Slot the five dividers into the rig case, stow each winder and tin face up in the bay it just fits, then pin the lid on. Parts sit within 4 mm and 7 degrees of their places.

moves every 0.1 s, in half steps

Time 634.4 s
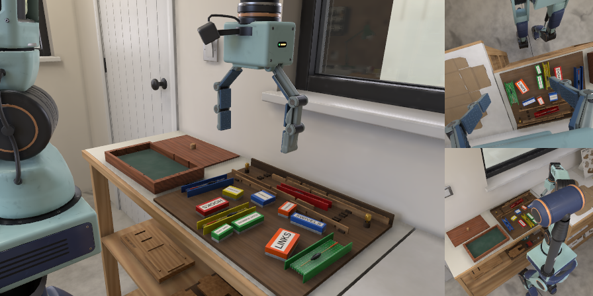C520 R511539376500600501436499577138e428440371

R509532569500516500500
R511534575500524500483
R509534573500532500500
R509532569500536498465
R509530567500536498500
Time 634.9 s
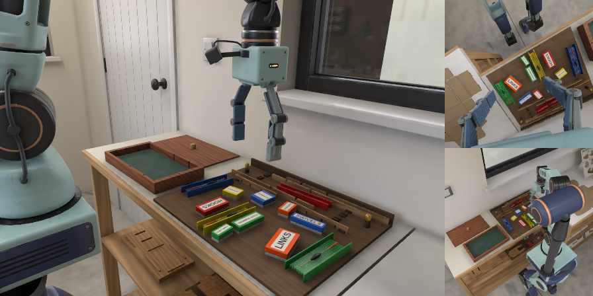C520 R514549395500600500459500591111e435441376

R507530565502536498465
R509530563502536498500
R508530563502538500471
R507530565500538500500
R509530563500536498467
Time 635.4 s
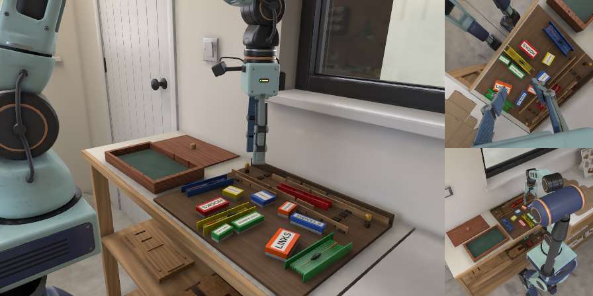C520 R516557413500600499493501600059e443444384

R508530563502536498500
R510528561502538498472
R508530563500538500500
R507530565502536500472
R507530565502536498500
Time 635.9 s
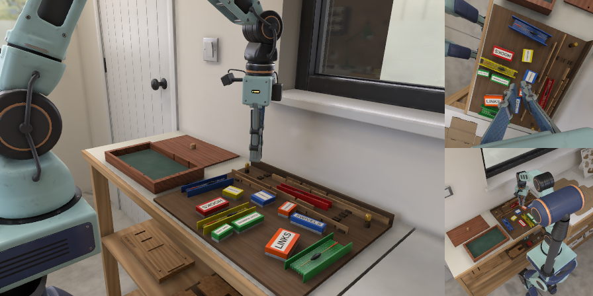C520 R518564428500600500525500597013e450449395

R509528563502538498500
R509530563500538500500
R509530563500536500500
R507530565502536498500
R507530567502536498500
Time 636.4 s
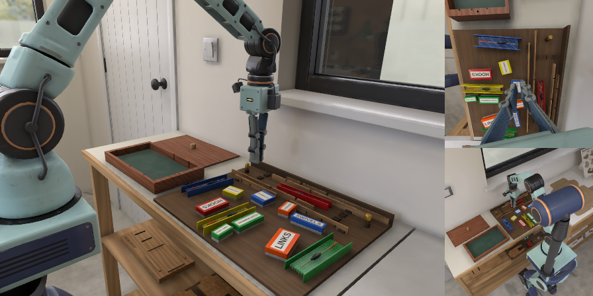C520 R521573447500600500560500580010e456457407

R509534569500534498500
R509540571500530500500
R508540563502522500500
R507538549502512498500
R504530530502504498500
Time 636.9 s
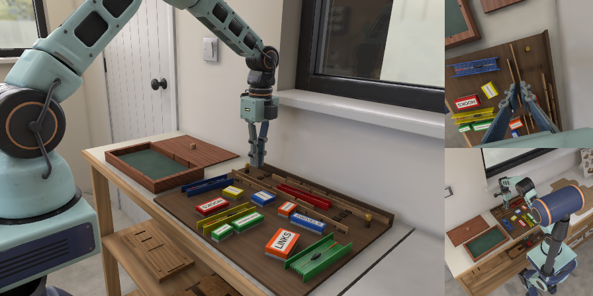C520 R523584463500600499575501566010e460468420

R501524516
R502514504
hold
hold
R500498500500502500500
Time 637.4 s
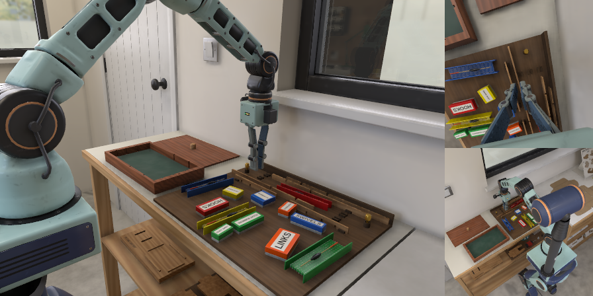C520 R523586464500600500575500566010e461470422

hold
R500500500500500500500
R500504500
R500514500
R498526498
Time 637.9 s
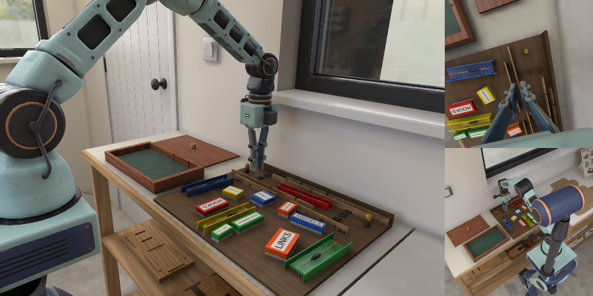C520 R523588464500600500575500566010e461471422

R498538496
R500544498
R500540500
R500528500
R500512500
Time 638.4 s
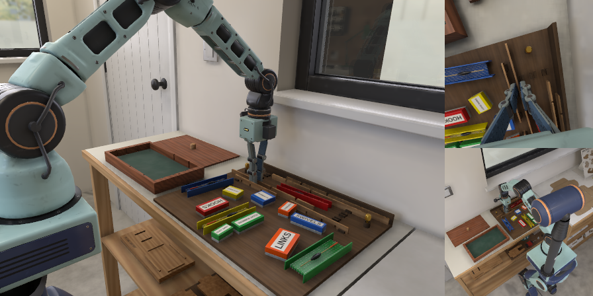C520 R523597464500600500576500565010e464475424

R500504500
hold
R500504500500500500490
hold
hold
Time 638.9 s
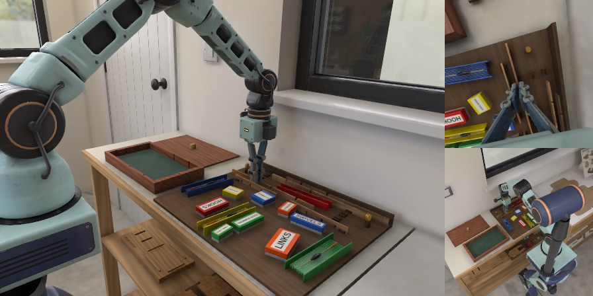C520 R523597464500600500576500565003e464475424

hold
hold
hold
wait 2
R498490498
R498476498
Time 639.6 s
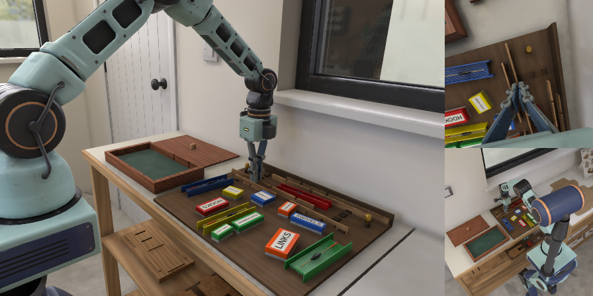C520 R523596464500600500576500565003e464475424

R498456502
R492444505
R469444514
R446450526
R425466537498500500500
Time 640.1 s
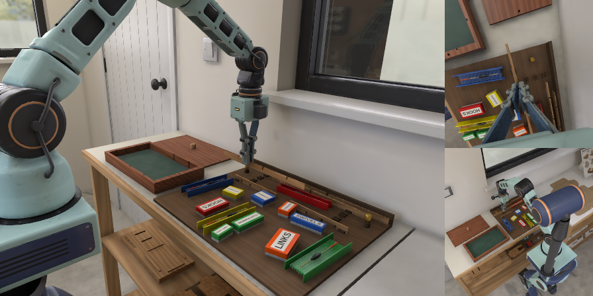C520 R515582468500600501576499566003e457467422

R411482544498500500500
R406496545
R407500543498498500500
R406500545
R406500545
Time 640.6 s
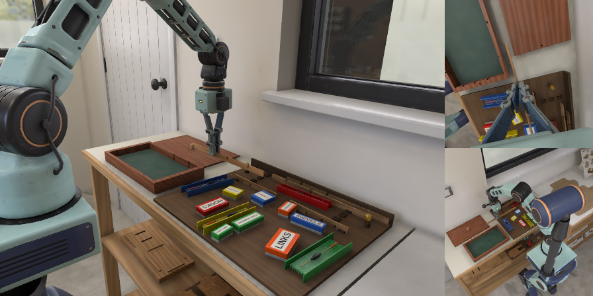C520 R489581480501600499575500566003e442462425

R406500545500500500500
R407500543
R406500545498498498500
R406500545
R406500545
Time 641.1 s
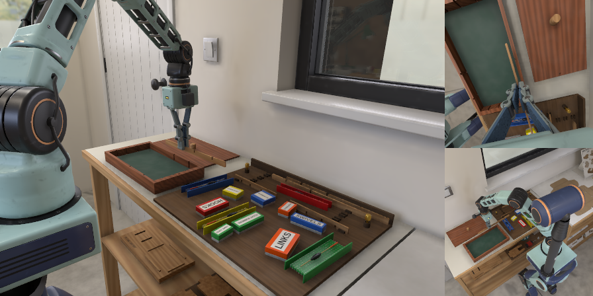C520 R464581493502600498574500567003e430462428

R407500543
R413502542500498500500
R421506538
R436512531
R450516524
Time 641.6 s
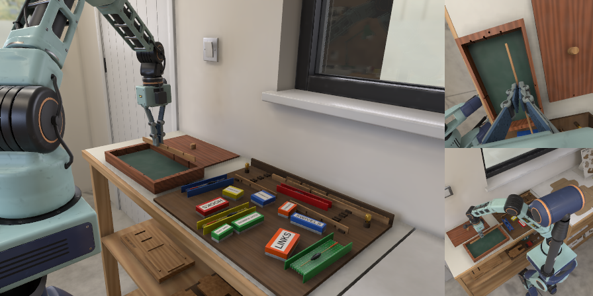C520 R443583503502600497574500567003e420465433

R469518516
R483516509
R494512502
hold
hold
hold
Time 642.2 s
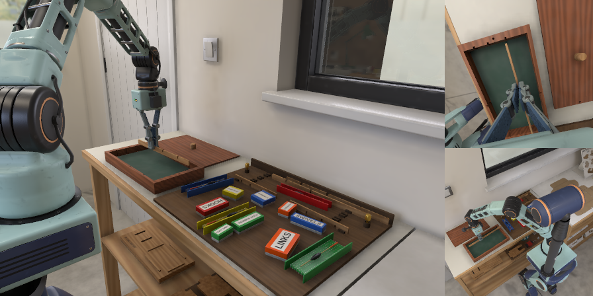C520 R439586504502600498574500567003e418467435

R491506511498500498500
R480512523498502498500
R483512519496502498500
R494506506498500498500
R500504502
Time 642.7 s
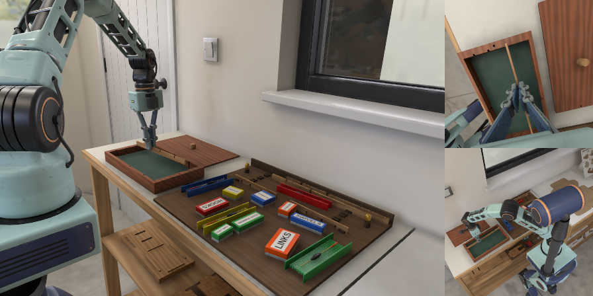C520 R436588508504600495574500567003e416471438

R500504500
R500504500
R500504498
R498504498498498498500
R498504498
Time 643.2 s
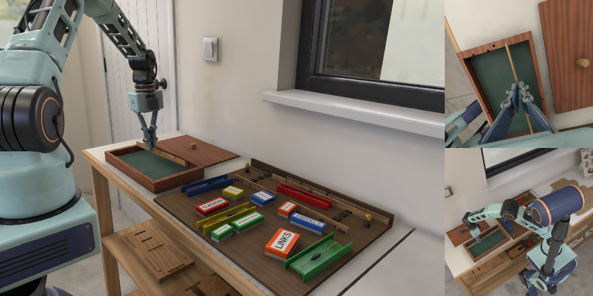C520 R437588508504600497574500567003e416471438

R496504496
R498506496498498500500
R498508500
R500508500500500502500
R500508502502500502500
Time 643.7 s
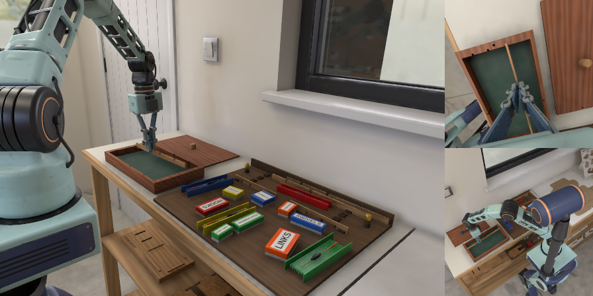C520 R436590507504600496574500567003e416471438

R500508502504500504500
R500508502504500504500
R500506500504500502500
R500506500504500502500
hold
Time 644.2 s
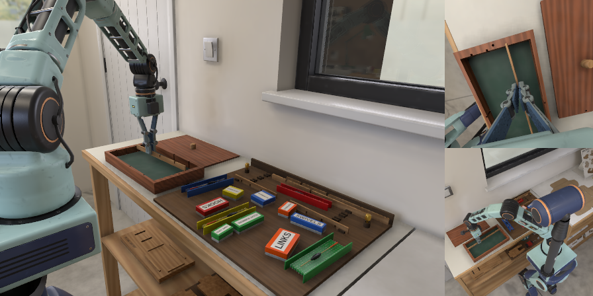C520 R436592507502600498574500567003e417471438

R502502502
R502504502502498502500
hold
R502502502502498502500
hold
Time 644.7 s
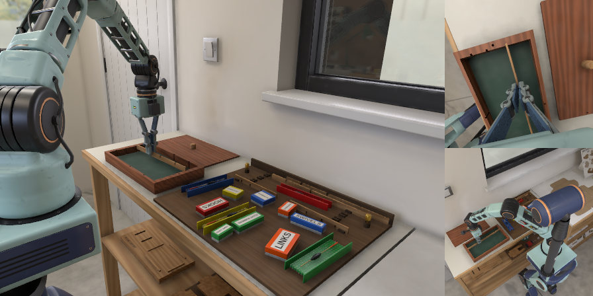C520 R437592507500600499574500568003e418471438

R502502502
hold
R500504500502500500500
hold
hold
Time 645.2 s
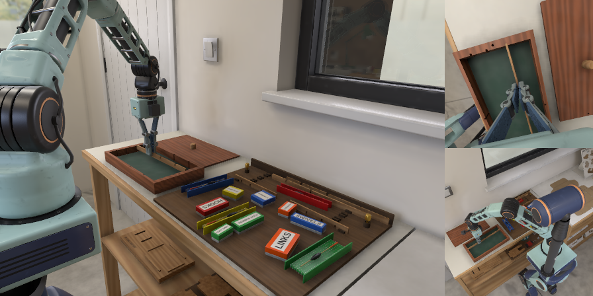C520 R437593507500600500574500567003e418471438

hold
R500504500
R500510500
R500512500
R500512500
hold
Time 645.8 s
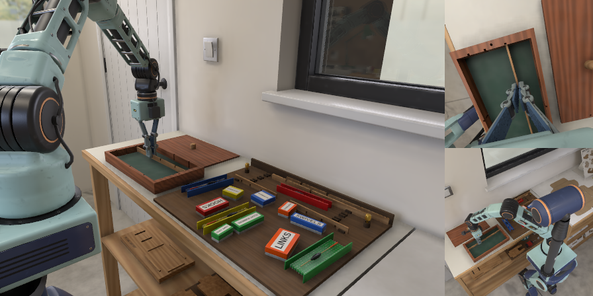C520 R437595507500600500574500567003e418472439

hold
hold
R500504500
R500508500500500500510
R500506500500500500508
R500500500
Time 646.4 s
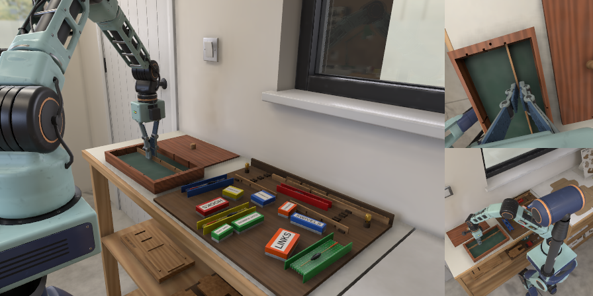C520 R437596507500600501574500567012e419472439

R500484500
R500470500
R504456498
R512448495
R541452485
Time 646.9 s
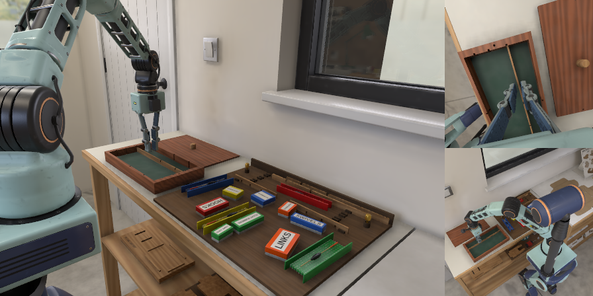C520 R438587507500600501574500568014e419468436

R570468475
R591484466
R597492465500502498500
R601498463
R601500463502500498500
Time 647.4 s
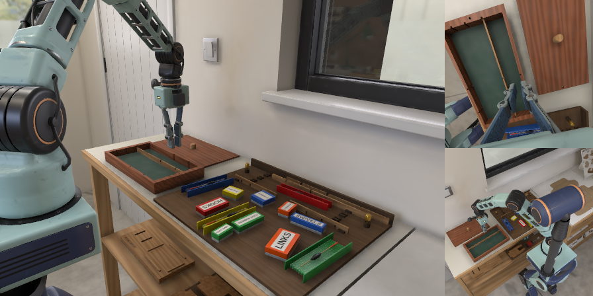C520 R461582498501600501574499567014e428464431

R603500463502500498500
R601500463502502496500
R599500465
R601500463500502496500
R601500463
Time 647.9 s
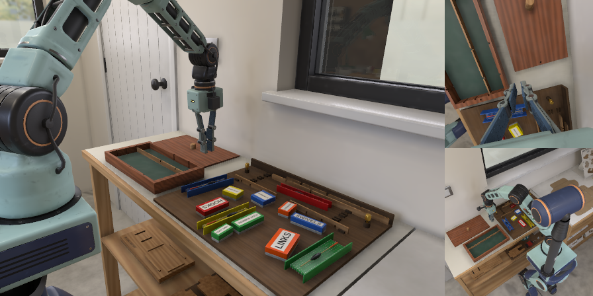C520 R489582488503600503575496566014e441465428

R601500463502500496500
R601500463
R601500463502502496500
R601500463502502496500
R599500465
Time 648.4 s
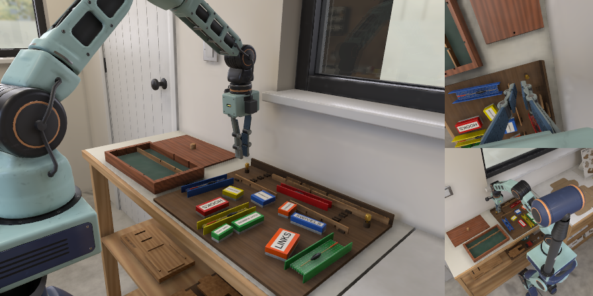C520 R516582478505600505575493565014e454469425

R595502467502500498500
R587506468
R572508473
R556512480500502498500
R537518489
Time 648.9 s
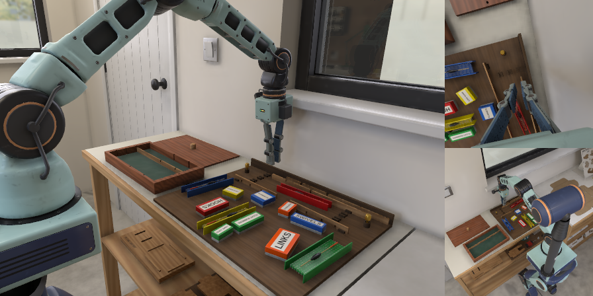C520 R538584470506600506576492565014e467476423

R519518493500500498500
R508510497
R502504498
hold
hold
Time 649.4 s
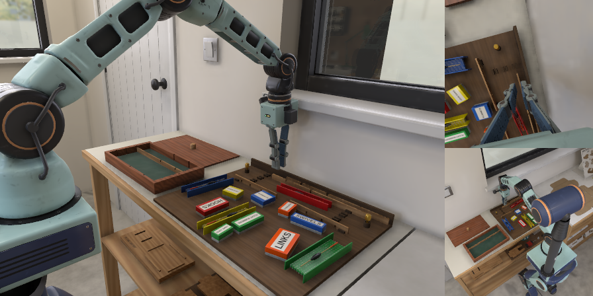C520 R540587469507600506576491565014e469478423

R502510502
R504524502
R504538502
R504542502
R502538502
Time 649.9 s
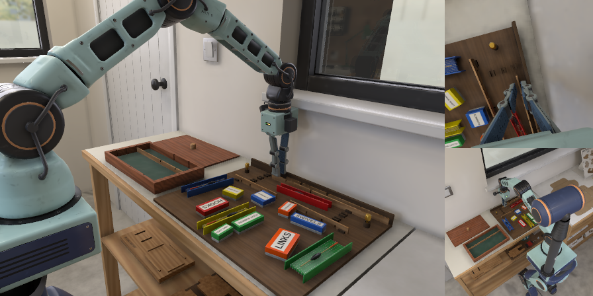C520 R541593470507600505576492565014e471482425

R502526502
R500512500
hold
hold
R502502500500500500486
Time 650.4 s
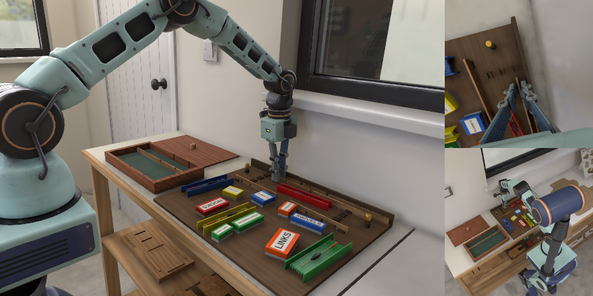C520 R541597470507600506576491565014e471483425

hold
hold
hold
hold
hold
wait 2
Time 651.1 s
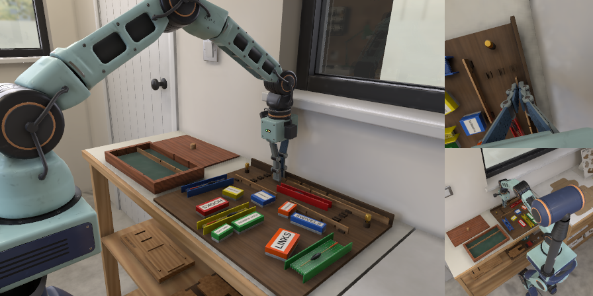C520 R541597470507600506576491565003e472484426

R500486500
R498472500
R496454500
R488446499500496500500
R461444491500486500500
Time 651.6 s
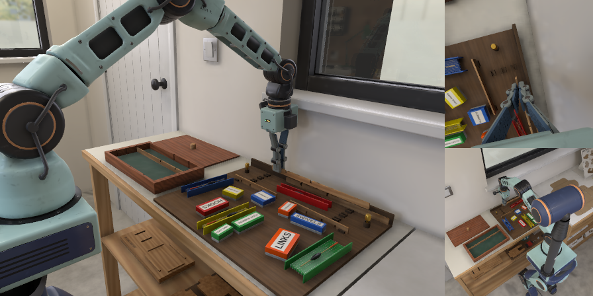C520 R540589470507600506575491566003e469479424

R433454481498476500500
R425470477498468500500
R429484479498464502500
R437494479498464504500
R443498478498464502500
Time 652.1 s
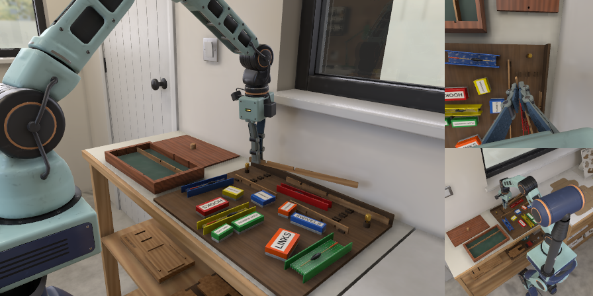C520 R522581464505600507553491585003e458464416

R447500480498462502500
R447500480498462502500
R447500480498464502500
R447500478498464500500
R449500478498464500500
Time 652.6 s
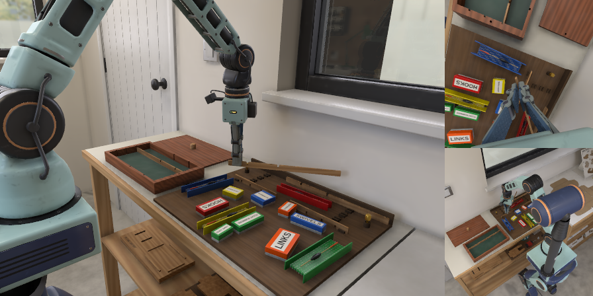C520 R507581459503600507520492598003e453456409

R447500480498464502500
R449500480498464502500
R447500480498462500500
R451500482498464500500
R453500485498464500500
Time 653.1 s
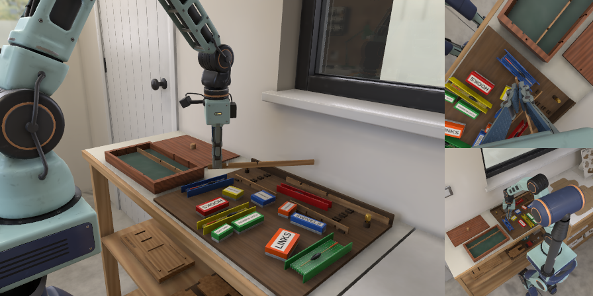C520 R494581454501600507488493599003e448451402

R457500487498464500500
R461500491498462500500
R464500495498462500500
R470500498498464500500
R474500502500464500500
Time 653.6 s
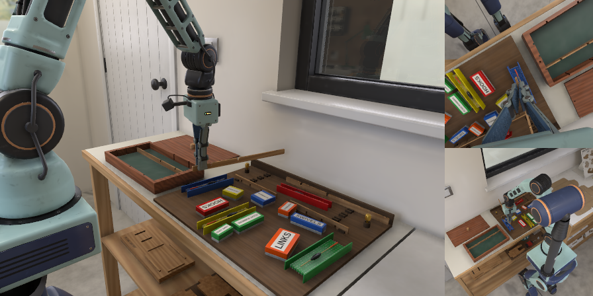C520 R483581451500600505452495588003e444449399

R477502506500464500500
R479500507498464500500
R481500507498464500500
R481500509500464500500
R481500509500462500500
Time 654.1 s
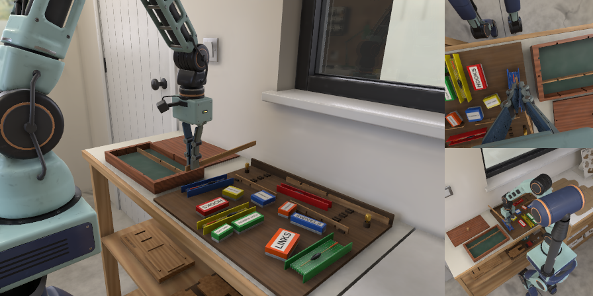C520 R477581453498600505425496566003e444448398

R479500507500464500500
R479500507500464498500
R481500509500462498500
R481500509500462500500
R481500507500464500500
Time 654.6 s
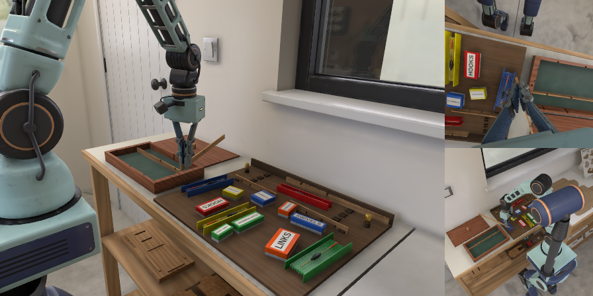C520 R472581455498600504407497535003e444448398

R479500507500464498500
R479500509500464498500
R479500509500464500500
R481500507500464500500
R481500509500462500500
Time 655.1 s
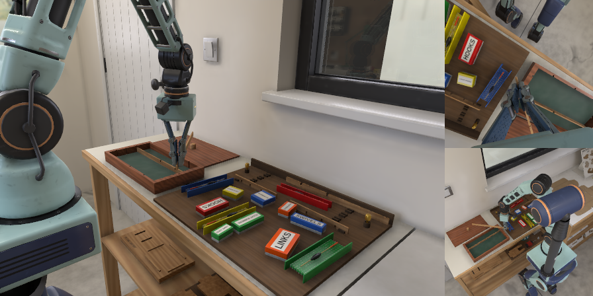C520 R466581457498600503400498502003e444448398

R481500509502462500500
R481500509502464500500
R481500507500464498500
R479500507500464498500
R477502508500464500500e508502499
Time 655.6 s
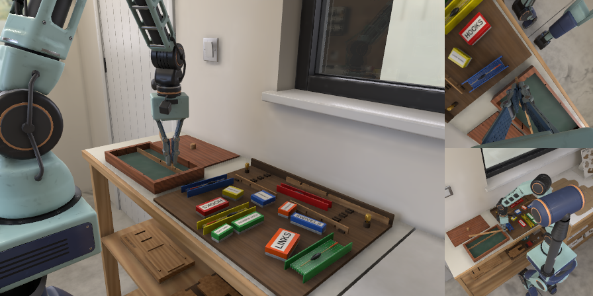C520 R461581460498600503406499467003e444448398

R475502508502464500500
R469504508502464500500
R464506505502464500500
R460514505500470500500
R463522507500478500500
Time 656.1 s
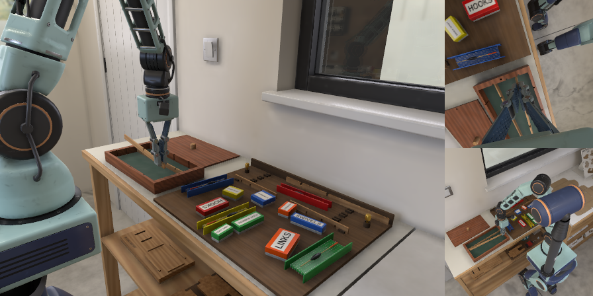C520 R452583461497600503421500438003e444449399

R479526509500486500500
R495522508
R502514506
hold
R500500500
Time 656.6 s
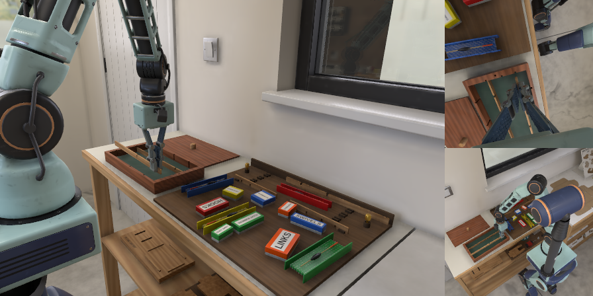C520 R450587463497600503425499434003e446451403

hold
hold
hold
R505504492504498504500
R509506487508498507500
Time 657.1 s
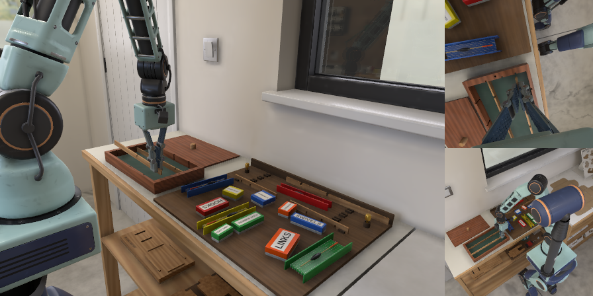C520 R450588462495600505426500433003e447451403

R507506488508500507500
R502506494
R500506498
R500506500
R502504500
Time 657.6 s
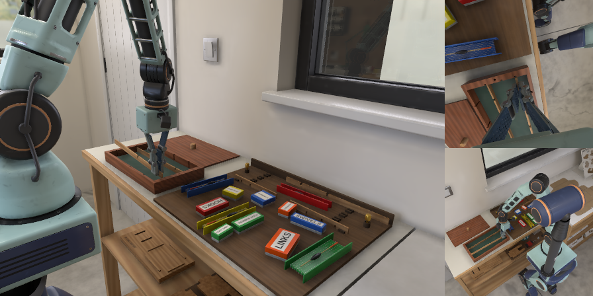C520 R451589461493600507426500433003e449451401

R502504502
R504506502502498500500
hold
R506506504502498500500
R506508504
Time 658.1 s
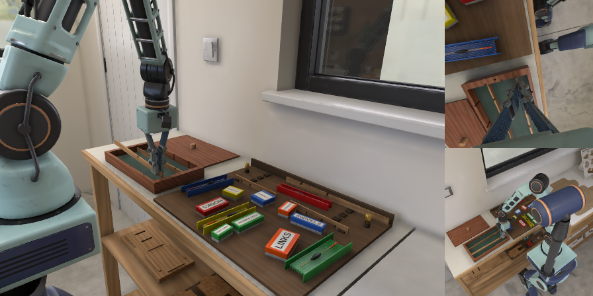C520 R451589461493600507426500432003e449451401

R504510504500500500500
R500510500498500498500
R500506498496500496500
R500504498494502494500
R500504500494502494500
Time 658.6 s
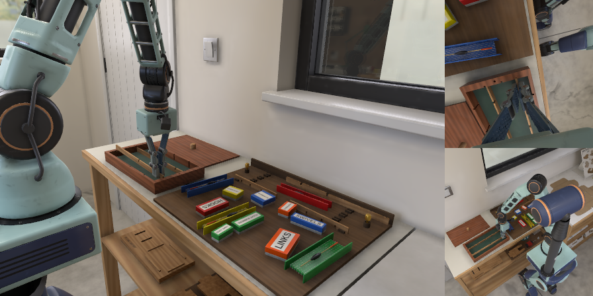C520 R451591461496600504426500433003e448452404

R500504500494500494500
R500502498494500496500
R500502498
R500502500496498498500
R500504500496498498500
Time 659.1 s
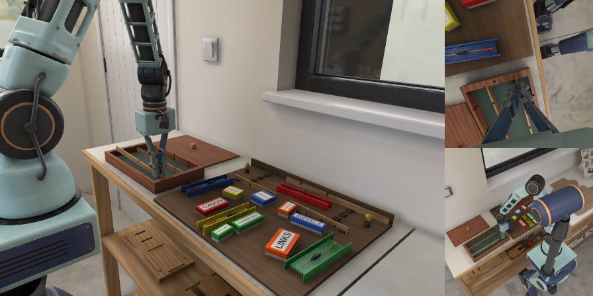C520 R451592461498600501426500433003e447453406

hold
R498502498498498496500
R498502498498498496500
R500502498496498498500
R500502500
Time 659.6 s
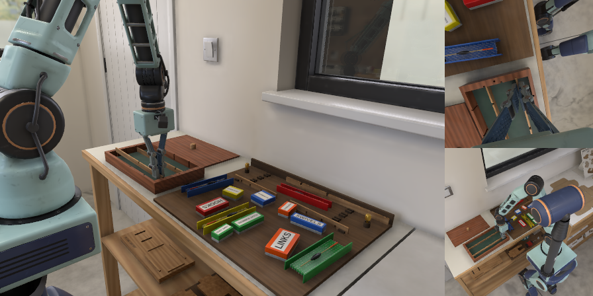C520 R451592461500600499427500432003e446453407

hold
R498502500500500498500
R498502500498500498500
hold
hold
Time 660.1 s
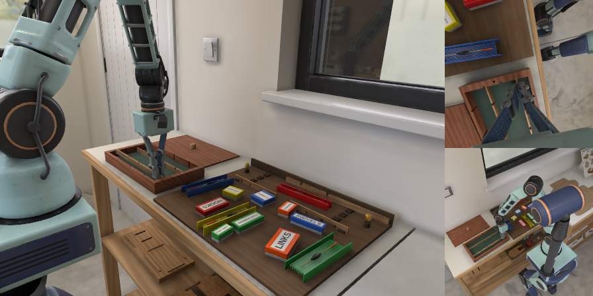C520 R451593461501600498426500432003e446453408

hold
R498504502500500500500
R498508502
R500512502
R500512502
hold
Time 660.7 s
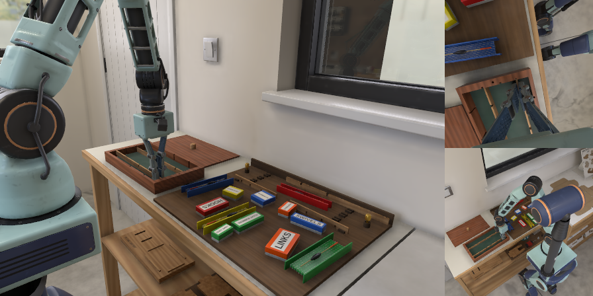C520 R451595461501600498426500432003e446454410

hold
hold
R500504500
R500508500500500500510
R500504500500500500508
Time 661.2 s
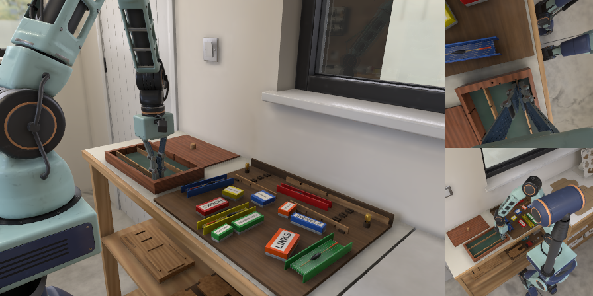C520 R451595461501600499426500432003e447455410

R500500500
R500484500
R500472500
R504456498
R512448495500502500500
